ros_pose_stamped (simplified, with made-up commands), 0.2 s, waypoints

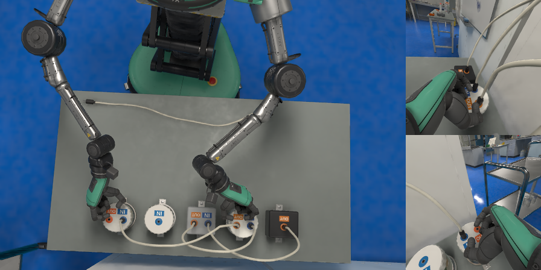R 730 -62 145, 45 57 -69, 79 -61 1, 14, tips 17 26 106, 17 68 107, 6 43 75, -10 40 66, -22 39 60. L 684 305 141, 71 14 -69, 19 -98 0, 16, tips 18 -26 106, 17 -70 108, 6 -43 74, -10 -40 66, -22 -40 58. Base. Camera 657 169 1474, -15 -1 -99, -19 98 2
right_pose: {position: {x: 0.7304, y: -0.0618, z: 0.1454}, orientation: {x: -0.823, y: -0.407, z: -0.356, w: 0.173}}
right_gripper: {position: 0.0144}
right_thumb: {thumb_x: 0.0175, thumb_y: 0.0262, thumb_z: 0.1062}
right_index: {index_x: 0.0172, index_y: 0.0678, index_z: 0.1075}
right_middle: {middle_x: 0.0065, middle_y: 0.0435, middle_z: 0.0746}
right_ring: {ring_x: -0.0099, ring_y: 0.0400, ring_z: 0.0659}
right_little: {little_x: -0.0216, little_y: 0.0387, little_z: 0.0595}
left_pose: {position: {x: 0.6841, y: 0.3048, z: 0.1406}, orientation: {x: -0.914, y: -0.089, z: -0.394, w: 0.038}}
left_gripper: {position: 0.0158}
left_thumb: {thumb_x: 0.0177, thumb_y: -0.0257, thumb_z: 0.1064}
left_index: {index_x: 0.0169, index_y: -0.0696, index_z: 0.1080}
left_middle: {middle_x: 0.0064, middle_y: -0.0434, middle_z: 0.0738}
left_ring: {ring_x: -0.0097, ring_y: -0.0400, ring_z: 0.0658}
left_little: {little_x: -0.0216, little_y: -0.0396, little_z: 0.0584}
base: {forward: 0.0000, left: 0.0000, turn_left: 0.000}

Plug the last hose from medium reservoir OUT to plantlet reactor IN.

right_pose: {position: {x: 0.7303, y: -0.0620, z: 0.1449}, orientation: {x: -0.823, y: -0.407, z: -0.356, w: 0.173}}
right_gripper: {position: 0.0142}
right_thumb: {thumb_x: 0.0175, thumb_y: 0.0257, thumb_z: 0.1061}
right_index: {index_x: 0.0171, index_y: 0.0683, index_z: 0.1074}
right_middle: {middle_x: 0.0065, middle_y: 0.0435, middle_z: 0.0748}
right_ring: {ring_x: -0.0099, ring_y: 0.0400, ring_z: 0.0665}
right_little: {little_x: -0.0214, little_y: 0.0387, little_z: 0.0596}
left_pose: {position: {x: 0.6718, y: 0.3014, z: 0.1441}, orientation: {x: -0.914, y: -0.090, z: -0.393, w: 0.038}}
left_gripper: {position: 0.0146}
left_thumb: {thumb_x: 0.0176, thumb_y: -0.0257, thumb_z: 0.1062}
left_index: {index_x: 0.0169, index_y: -0.0681, index_z: 0.1080}
left_middle: {middle_x: 0.0063, middle_y: -0.0435, middle_z: 0.0732}
left_ring: {ring_x: -0.0099, ring_y: -0.0400, ring_z: 0.0652}
left_little: {little_x: -0.0214, little_y: -0.0397, little_z: 0.0586}
base: {forward: 0.0001, left: 0.0000, turn_left: 0.000}
